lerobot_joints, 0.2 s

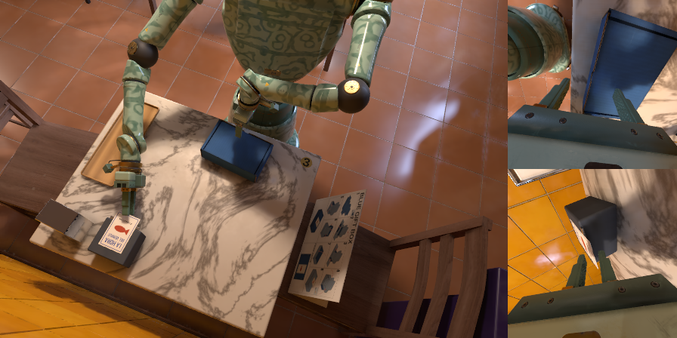R joints 49 37 -54 53 14 0 -37, 710 -367 832, 93 14 -35, -36 9 -93, 23. L joints 89 0 -109 102 98 -86 25, 343 -65 854, 7 -3 -100, 95 -29 7, 80. Torso joints 327. Base. Camera 943 -20 1857, -40 1 -92, -16 98 8
{"right_j1.pos": 48.6, "right_j2.pos": 37.4, "right_j3.pos": -54.1, "right_j4.pos": 52.6, "right_j5.pos": 13.7, "right_j6.pos": 0.1, "right_j7.pos": -36.8, "right_grip.pos": 21, "left_j1.pos": 89.0, "left_j2.pos": -0.1, "left_j3.pos": -109.3, "left_j4.pos": 101.9, "left_j5.pos": 97.9, "left_j6.pos": -86.2, "left_j7.pos": 24.9, "left_grip.pos": 73, "t1.pos": 327.2, "forward.pos": 0.0, "left.pos": 0.0, "turn_left.pos": 0.0}

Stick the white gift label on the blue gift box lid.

{"right_j1.pos": 50.2, "right_j2.pos": 36.6, "right_j3.pos": -55.4, "right_j4.pos": 50.3, "right_j5.pos": 13.6, "right_j6.pos": 1.2, "right_j7.pos": -36.6, "right_grip.pos": 0, "left_j1.pos": 88.8, "left_j2.pos": -0.2, "left_j3.pos": -109.3, "left_j4.pos": 101.5, "left_j5.pos": 98.0, "left_j6.pos": -86.1, "left_j7.pos": 24.7, "left_grip.pos": 73, "t1.pos": 327.1, "forward.pos": 0.0, "left.pos": 0.1, "turn_left.pos": 0.0}
